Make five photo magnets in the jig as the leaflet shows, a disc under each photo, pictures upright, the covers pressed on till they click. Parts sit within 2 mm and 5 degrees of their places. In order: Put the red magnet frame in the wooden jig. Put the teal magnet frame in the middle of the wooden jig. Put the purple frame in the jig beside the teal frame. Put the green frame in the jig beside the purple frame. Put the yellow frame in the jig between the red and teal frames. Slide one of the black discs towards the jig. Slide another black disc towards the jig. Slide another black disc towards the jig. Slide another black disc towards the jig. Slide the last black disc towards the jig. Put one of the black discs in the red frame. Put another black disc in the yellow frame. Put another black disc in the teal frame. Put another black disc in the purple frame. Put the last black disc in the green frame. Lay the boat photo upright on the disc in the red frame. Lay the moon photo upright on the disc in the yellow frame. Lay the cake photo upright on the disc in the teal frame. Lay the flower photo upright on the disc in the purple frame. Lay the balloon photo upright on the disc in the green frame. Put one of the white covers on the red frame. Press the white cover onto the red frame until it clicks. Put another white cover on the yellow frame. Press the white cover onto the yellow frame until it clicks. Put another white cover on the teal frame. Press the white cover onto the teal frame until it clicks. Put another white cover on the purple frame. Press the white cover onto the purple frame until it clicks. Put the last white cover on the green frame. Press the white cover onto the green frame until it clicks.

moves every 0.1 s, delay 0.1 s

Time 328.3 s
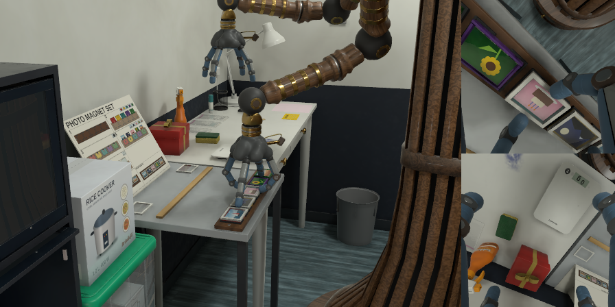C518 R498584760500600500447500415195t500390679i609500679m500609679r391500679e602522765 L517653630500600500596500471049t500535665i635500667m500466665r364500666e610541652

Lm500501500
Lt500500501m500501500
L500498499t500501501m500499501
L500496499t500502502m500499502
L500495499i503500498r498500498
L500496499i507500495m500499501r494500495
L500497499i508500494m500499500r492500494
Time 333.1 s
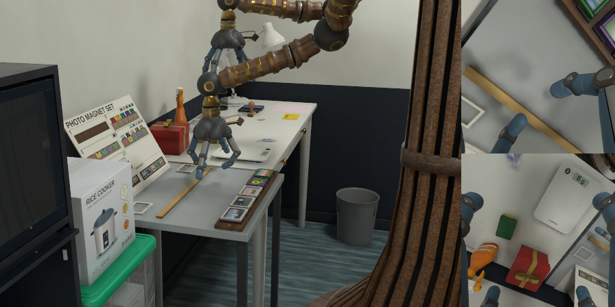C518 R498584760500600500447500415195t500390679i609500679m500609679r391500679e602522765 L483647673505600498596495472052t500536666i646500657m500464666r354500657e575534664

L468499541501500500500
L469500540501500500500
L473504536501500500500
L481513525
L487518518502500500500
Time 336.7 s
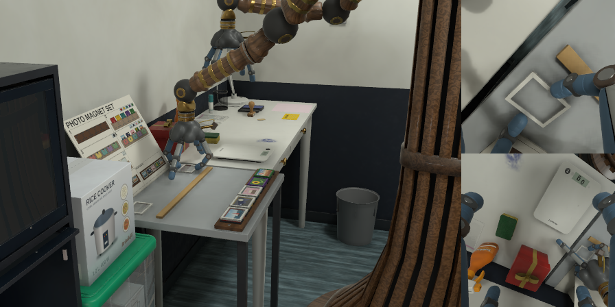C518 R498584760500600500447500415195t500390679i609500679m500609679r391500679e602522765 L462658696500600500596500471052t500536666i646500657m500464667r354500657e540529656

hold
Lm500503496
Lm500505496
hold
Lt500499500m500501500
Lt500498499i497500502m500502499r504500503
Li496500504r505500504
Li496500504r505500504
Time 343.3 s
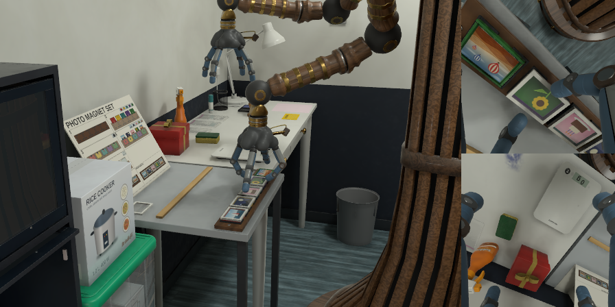C518 R498584760500600500447500415195t500390679i609500679m500609679r391500679e602522764 L523651651500600500596500471052t500536666i642500661m500464666r355500658e617537654

Lm500505497
hold
Lm500502500
Lt500499500
Lt500502501m500502499
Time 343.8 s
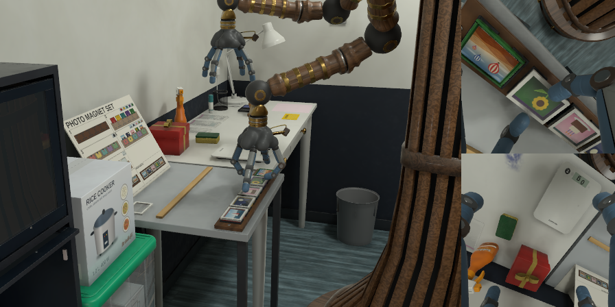C518 R498584760500600500447500415195t500390679i609500679m500609679r391500679e602522764 L523651651500600500596500471043t500532663i642500661m500469663r354500658e617537654

Lt500501500i501500499m500503499r504500504
Li504500497m500501500r499500500
Lt500499499i502500498m500502499r502500502
Li504500496m500498501r499500499
L501503498t500500499i502500498m500501500
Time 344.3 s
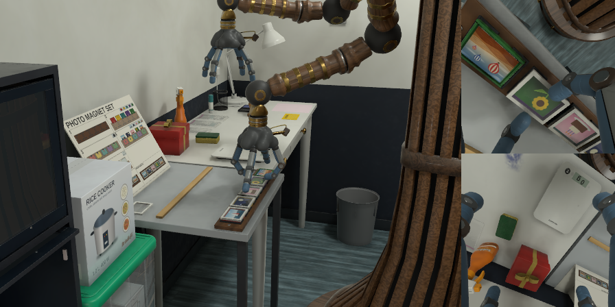C518 R498584760500600500447500415195t500390679i609500679m500609679r391500679e602522764 L523651651500600500596500471041t500532663i644500659m500471662r357500661e617537654

L502506498i497500502m500501500r500500499
L502507498i494500505r501500501
L501508499i493500505m500501499r501500501
L500508499i495500504r500500499
L501511499t500500501i496500503r501500500
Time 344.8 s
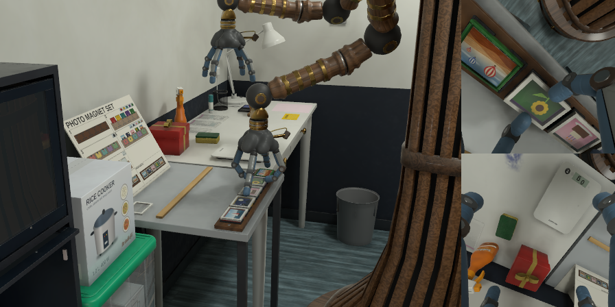C518 R498584760500600500447500415195t500390679i609500679m500609679r391500679e602522764 L523654651500600500596500471040t500532661i638500664m500473660r359500662e617537653

L501513498r501500501
L501515498i498500502r506500505
L500515498m500500503
Lr503500502
Lr503500502
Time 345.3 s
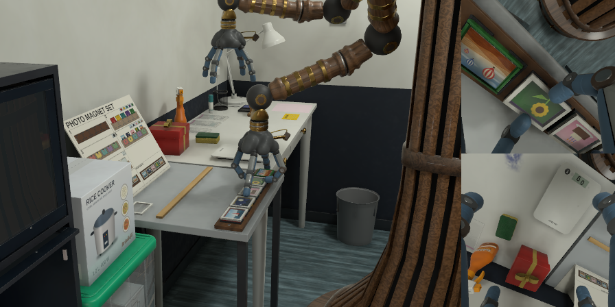C518 R498584760500600500447500415195t500390679i609500679m500609679r391500679e602521764 L523654651500600498596500471040t500532659i636500666m500472658r359500662e616538653

Lr504500503
L501514498r507500505
L501513498r505500504
L501506498502500499500t500500505i502500498m500498505r504500503
L499497498503501499500t500501505i504500497m500494507r498500499
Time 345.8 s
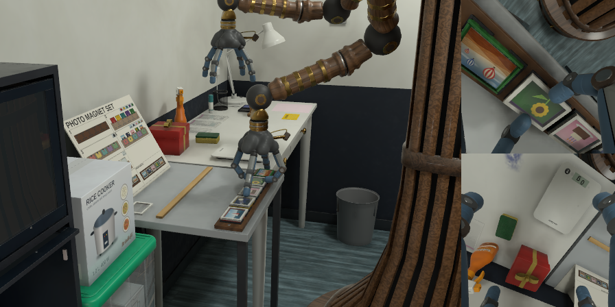C518 R498584760500600500447500415195t500390679i609500679m500609679r391500679e601522764 L523654651500600499596500471040t500532660i636500666m500472659r359500662e616538653

L491484497504502499500t500504506i510500492m500492507r496500497
L480475495505503499500m500491505r495500496
L465480493505503499500m500495502
L454492492504502498500m500498501
L448499491504502498500
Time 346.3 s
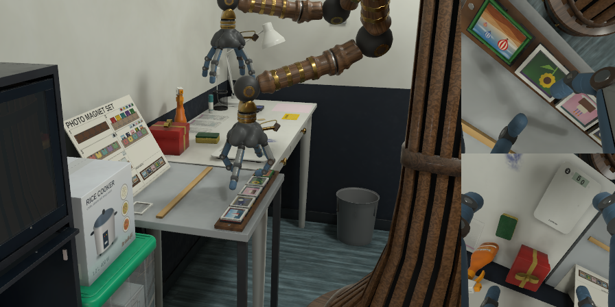C518 R498584760500600500447500415195t500390679i609500679m500609679r391500679e602522765 L509646649502600506594500467052t500536666i646500658m500464666r354500658e605541653

L447500492505503498500
L449500492505503499500t500500501
L450499492505503500500e449512486
L453499493505503500500e450509485
L456499492504502500500e451506486
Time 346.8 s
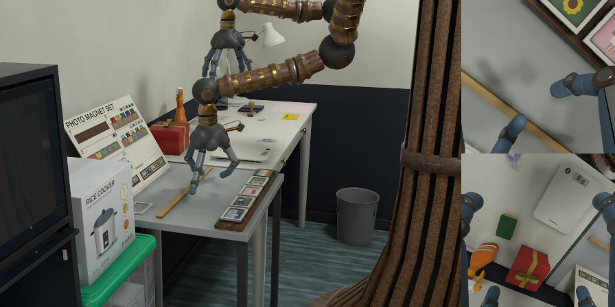C518 R498584760500600500447500415195t500390679i609500679m500609679r391500679e602522765 L481646646507599512592499461053t500536667i646500658m500463666r354500658e577548647

L458499493504502500500e455507481
L460499493504502500500e457506478
L462500493504502500500e456499485
L462502494504502500500e453491493
L462504495504502501500e451487494
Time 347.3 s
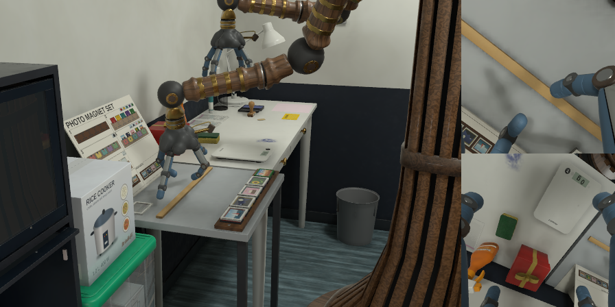C518 R498584760500600500447500415195t500390679i609500679m500609679r391500679e602522765 L460647642510598518590498457052t500536667i646500658m500463666r354500658e552549639

L472507496504501501500
L487510497503501501500
L499507500
L506502502
L509500503r501500501
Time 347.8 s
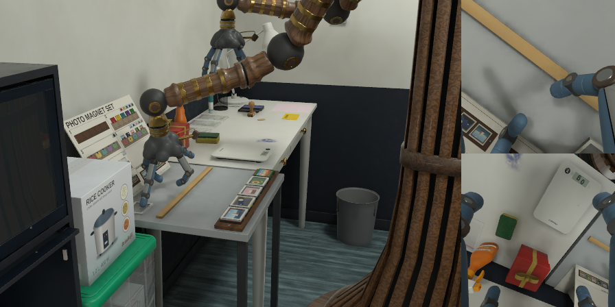C518 R498584759500600500447500415195t500390679i609500679m500609679r391500679e602522765 L453651642510597521590500455052t500536667i646500658m500463666r353500657e544546636

L508499502
L508499502
L508500502r500500499
hold
Lr502500502
